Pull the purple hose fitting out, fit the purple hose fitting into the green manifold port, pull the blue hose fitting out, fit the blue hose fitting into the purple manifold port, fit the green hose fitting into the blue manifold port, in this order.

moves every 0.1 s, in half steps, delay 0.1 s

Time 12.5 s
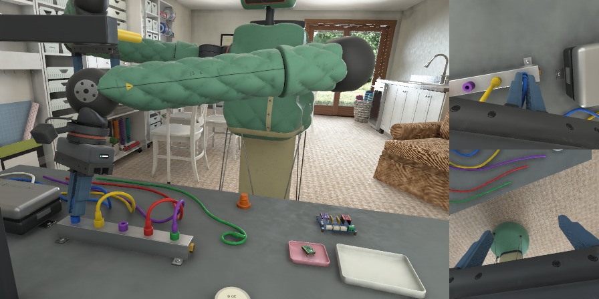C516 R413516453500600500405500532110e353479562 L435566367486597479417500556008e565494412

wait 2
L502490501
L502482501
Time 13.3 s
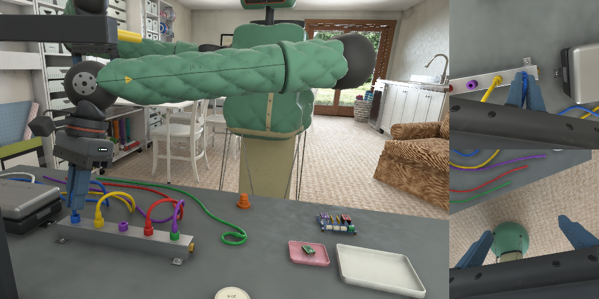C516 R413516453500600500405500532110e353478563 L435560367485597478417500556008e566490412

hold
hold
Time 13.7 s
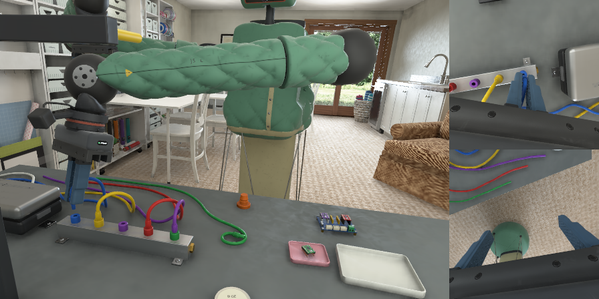C516 R413516453500600500405500532110e353479562 L435561367486597478417500556008e565491412

L504492505
L504492505
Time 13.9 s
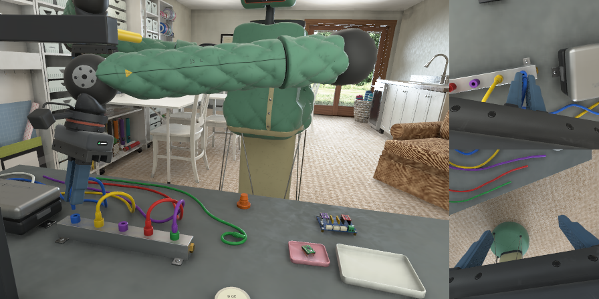C516 R413516453500600500405500532110e353479562 L435560368486597478417500556008e566491412

hold
hold
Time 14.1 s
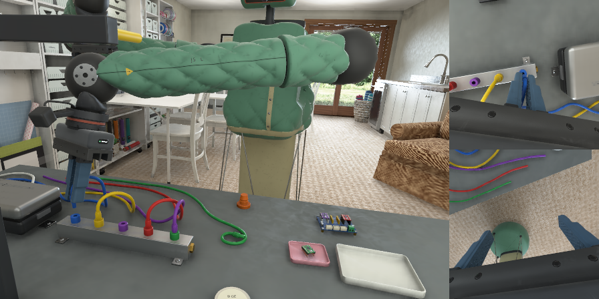C516 R413516453500600500405500532110e353479562 L435560368486597478417500556008e566490412

L510458500
L524422498
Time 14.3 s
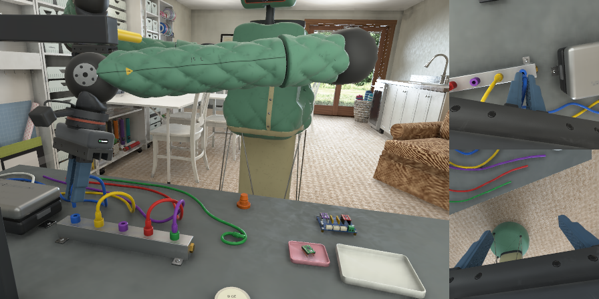C516 R413516453500600500405500532110e353479562 L436557368486597478417500556008e567489412

L554432490e538476493
L584470485e561488488
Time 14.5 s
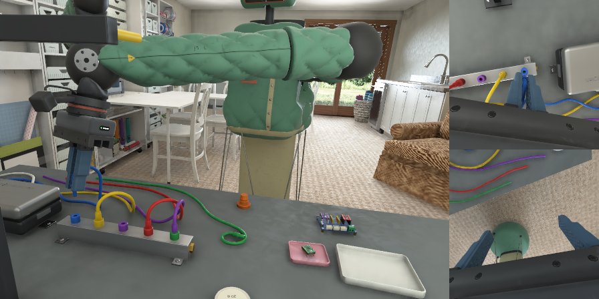C516 R413516453500600500405500532110e353479562 L439550367485596478417500556008e572485410

L597498480e572508486
R503496500 L589516481e567516490
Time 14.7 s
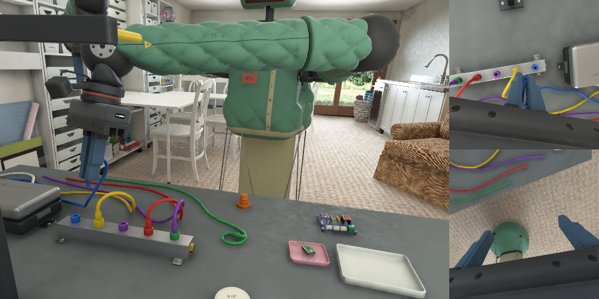C516 R413516453500600500405500532110e353479562 L449548365485596478417500556008e582484409

L557548490
L524568498
